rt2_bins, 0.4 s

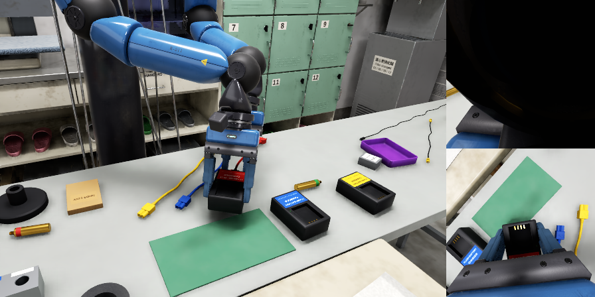R 523 16 860, 29 -28 -91, -70 -72 0, 65. L 455 83 859, 33 -33 -88, -70 -72 0, 34. Base. Camera 927 -276 1225, -72 50 -48, 55 83 3

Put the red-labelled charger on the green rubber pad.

0 132 128 127 128 128 132 107 120 140 145 128 128 128 164 128 128 128
